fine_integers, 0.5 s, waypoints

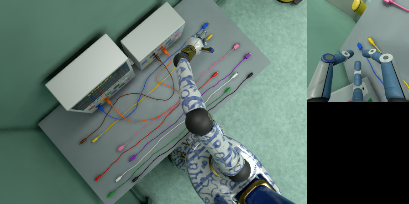R 607 -337 118, 16 -80 -58, -10 57 -81, 25, tips 0 -20 147, 18 10 146, -18 10 147. Base. Camera 454 125 1274, 6 -5 -100, -66 -75 0
60735,-33740,11844,-2548,26972,-13835,2510,0,-2038,14676,1798,1019,14631,-1792,1015,14697,0,0,0

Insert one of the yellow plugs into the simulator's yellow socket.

60268,-37750,4476,-359,27743,-14153,2548,0,-2052,14680,1824,1028,14641,-1821,1025,14708,2,-4,-1
